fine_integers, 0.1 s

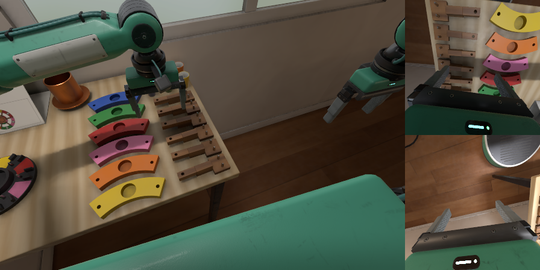R 336 -472 967, 0 0 -100, 0 100 0, 110. L 501 -14 952, 0 0 -100, 0 100 0, 110. Base. Head -16 53. Camera 125 -25 1313, 57 -16 -80, -27 -96 0
33638,-47205,96746,-9,-31399,-65,11000,50064,-1428,95182,-1,-31400,-70,11000,0,0,0,-2778,9292

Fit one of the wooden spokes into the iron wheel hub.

33634,-47073,96792,-3,-31401,-14,11000,50073,-1292,95171,5,-31406,-14,11000,-1299,-3574,-395,-2777,9292
